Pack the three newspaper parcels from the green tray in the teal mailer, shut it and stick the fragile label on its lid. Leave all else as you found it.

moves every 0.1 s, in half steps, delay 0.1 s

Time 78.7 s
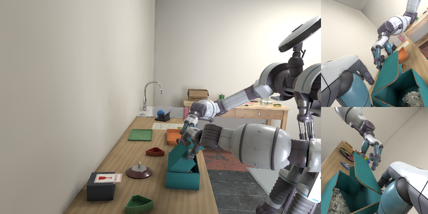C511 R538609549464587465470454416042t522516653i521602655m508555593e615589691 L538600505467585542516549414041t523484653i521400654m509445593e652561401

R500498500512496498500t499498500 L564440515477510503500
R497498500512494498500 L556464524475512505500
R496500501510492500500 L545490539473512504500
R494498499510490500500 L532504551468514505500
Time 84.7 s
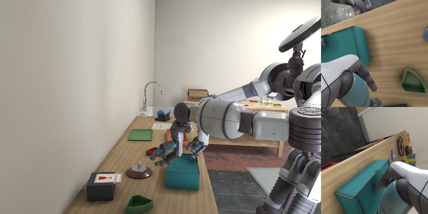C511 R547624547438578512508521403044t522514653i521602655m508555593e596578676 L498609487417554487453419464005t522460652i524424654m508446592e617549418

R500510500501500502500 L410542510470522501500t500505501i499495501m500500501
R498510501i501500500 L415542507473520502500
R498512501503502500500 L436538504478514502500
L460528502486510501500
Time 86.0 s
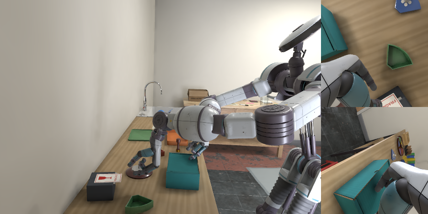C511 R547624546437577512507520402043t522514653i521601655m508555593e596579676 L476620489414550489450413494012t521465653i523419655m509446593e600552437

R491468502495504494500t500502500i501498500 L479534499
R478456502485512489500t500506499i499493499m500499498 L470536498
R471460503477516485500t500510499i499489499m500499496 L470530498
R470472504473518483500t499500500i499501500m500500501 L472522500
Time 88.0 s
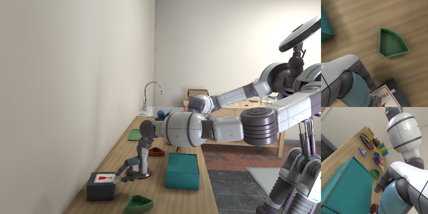C511 R535612547461592491481483403037t522519653i521597655m508554593e601580682 L462630487414550489450413494000t522457653i524428655m509446593e592557449

Lt500496500i501505500
Lt500496500
Lt500498500
Lt500496498i501506498m500500499
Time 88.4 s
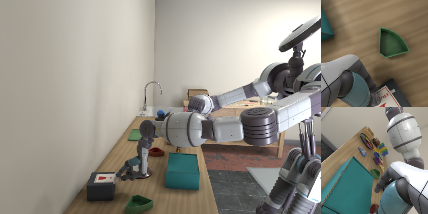C511 R535612547461592491481483403037t522519653i521597655m508554593e601580682 L462629487414550489450413494000t522453654i525433656m509446593e593557449

Lt501491497i502512496m500500496
Lt501486495i502515494
Lm500500496
Li502513495m500500496
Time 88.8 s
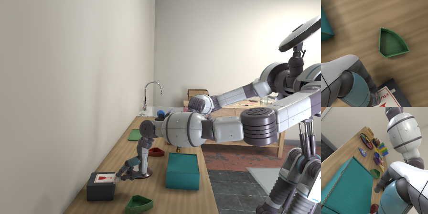C511 R535612547461592491481483403037t522519653i521597655m508554593e601580682 L462630487414550489450413494000t522453653i525436655m509446589e592557449

R500500500497500500500 L501500502m500500496
R493498501492504496500t500504500i501496500m500500499 L501490502m500500496e497488497
R487494503488508492500t500501500i500499500m500501500 L500476500m500500496
R480490504483512488500t500502500i500498500 L500466500m500500496
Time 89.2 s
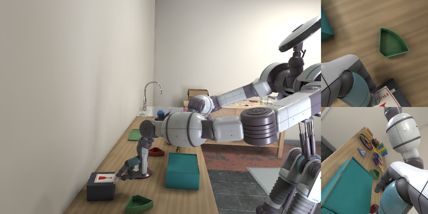C511 R534612547462592490480481404035t522519653i522596655m508554593e602581682 L462629487414550489450413494000t522452653i525437654m509445584e592556449

R475488505479514487500m500500501 L500460500m500500496
R474488506476516486500t500502500i500497500m500499500 L500444500
R474488506476516486500t499500500i500499500e514510507 L501428502m500499498
R475490505476516486500t500502500i500498500 L515428509
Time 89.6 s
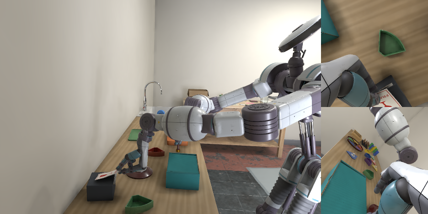C511 R530609548470593479468470410032t522521653i522594655m508554593e604584683 L462620487414550489450413494000t521452653i525437654m509445579e592552447

R477490503476514486500t500506500i500494500m500500498 L534438516500502500500
R480494504480512488500t500500501i500499500m500501500 L563458529500506500500
R483492501485510491500t500499500i500502500 L584470540500508500500e532482448
R492494499492506496500 L594478545500508500500e533484449
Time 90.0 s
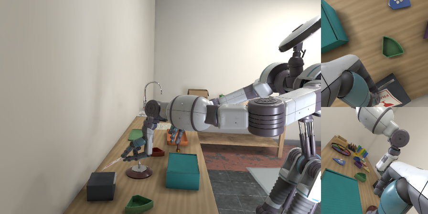C511 R525607548477591467455460420027t522525653i522590655m508554591e606586684 L469607491414550491450413495000t521452653i525437654m509444578e596546441

Rm500500501 L595482546502508499500e533490458
L596484548502508499500e531494462
L596482548500508500500e527494467
L598492547500508500500e524498473
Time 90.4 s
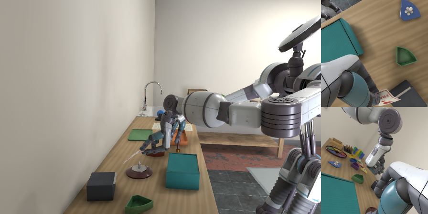C511 R524606548478591464452457423031t521523653i522594655m508554593e607587684 L489602501413549496451413498000t521452653i525437654m509444578e602543431

R498500501 L593488548502508499500
L595488549500508497500
L596492548500506497500t503486495i502511496
L596494548502506499500
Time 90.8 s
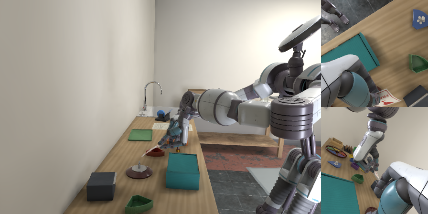C511 R524607548478591464452458423031t521523653i522594655m508554593e607587684 L510599512413549501451413500000t521452653i525437654m509444578e607543426

L595494549502506499500
L592498546499506498500e502498499
L584500542499504498500e497498503
L563502533e495502504
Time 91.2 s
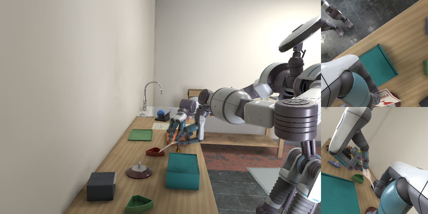C511 R524607548478591464452458423031t521523653i522594655m508554593e607587684 L530598522413549504451413503000t522451652i525436655m509444578e609543424

L543508524500502497500
L520506512
hold
hold
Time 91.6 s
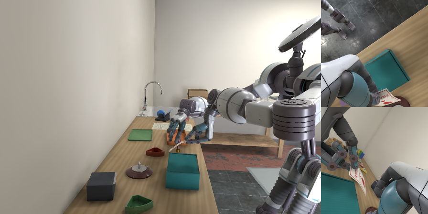C511 R524607548478591464452458423031t521523653i522594655m508554593e607587684 L540599527414550505450413503000t522451652i525436655m509444578e608544425

hold
L500518500
L499538498500502500500
R500502497 L497556500
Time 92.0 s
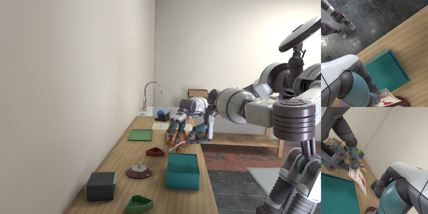C511 R524607548478591464452458423031t521523653i522594655m508554593e607587684 L540600527414550506450414503000t522451652i525436655m509444578e608545425

R499500493 L497558497
R497502484 L504550499
R498506473 L512534498
R498508460 L514526499
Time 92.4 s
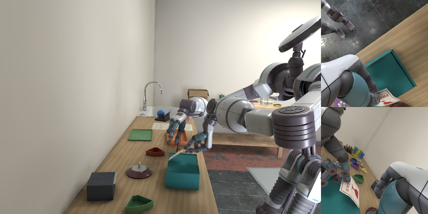C511 R523607547478591464452458423031t521523653i522594655m508554593e606588682 L540612527414550506450414504000t522451652i525436655m509444578e609550426

R498512450 L514526499
R495514447 L513526500
R495516447 L512526498
R498516450500502500500 L507524499
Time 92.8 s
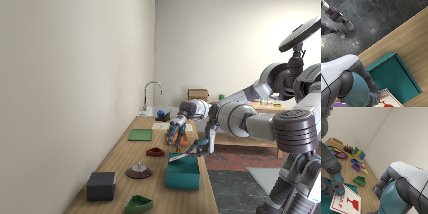C511 R523609537478591464452458423031t521523653i522594655m508554593e603592674 L543617527414550506450414504000t522451652i525436655m509444578e611554425

R499518454 L507522499
R500522462 L504516499
R501526466 L502510499
R500532472
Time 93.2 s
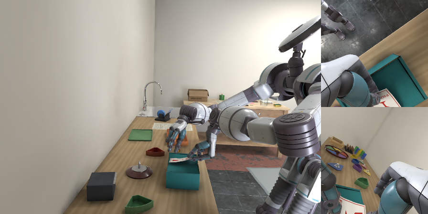C511 R523614526478591464452458423031t521523653i522594655m508554593e600597664 L544622527414550506450413504000t522451652i525436655m509444578e612556425

R498536476
R500532484
R502524493
R502516499 L501500502
